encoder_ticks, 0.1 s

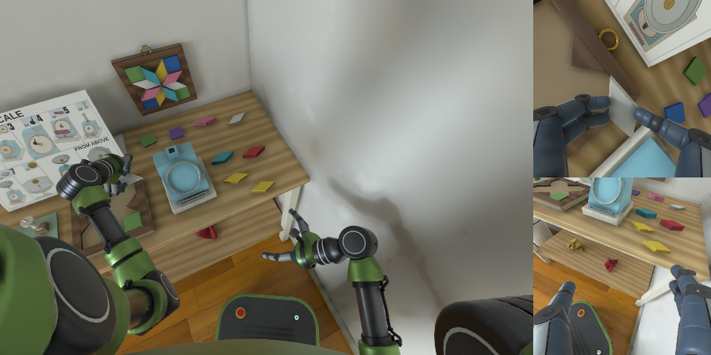R joints -9 -28 130 55 -98 28, 336 -18 908, 51 60 -62, 83 -53 17, 126, tips 0 -75 146, 12 74 147, -12 74 147. L joints 43 5 104 37 -68 118, 505 523 881, 27 19 -94, 95 -23 23, 27, tips 0 22 128, 12 -22 130, -12 -22 130. Torso joints 630. Base. Camera 99 7 1621, 51 4 -86, 7 -100 0
1948,1732,3526,2677,934,2371,126,0,-75,146,12,74,147,-12,74,147,2538,2100,3233,2473,1278,3396,27,0,22,128,12,-22,130,-12,-22,130,630,0,0,2048

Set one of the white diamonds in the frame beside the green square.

1947,1732,3526,2676,935,2371,126,0,-75,146,12,74,147,-12,74,147,2609,2111,3241,2475,1107,3395,12,0,13,123,12,-15,127,-12,-14,127,630,0,0,2048
